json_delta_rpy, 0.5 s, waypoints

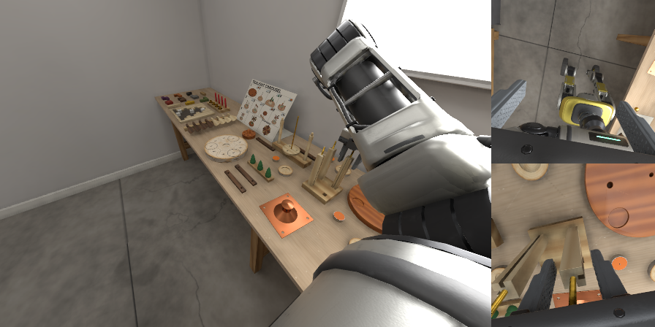R 279 -632 983, 1 0 -100, -100 1 -1, 44. L 306 152 1407, 0 0 -100, 0 -100 0, 110. Base. Head -35 40. Camera 110 -49 1371, 63 -44 -64, -57 -82 0

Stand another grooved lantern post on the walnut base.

{"right": {"position": {"x": 0.0, "y": 0.0, "z": 1.5}, "grip": 0.10}, "left": {"position": {"x": -0.5, "y": 0.7, "z": 0.2}}, "base": {"forward": -0.2, "left": 0.0, "turn_left": 0.0}}
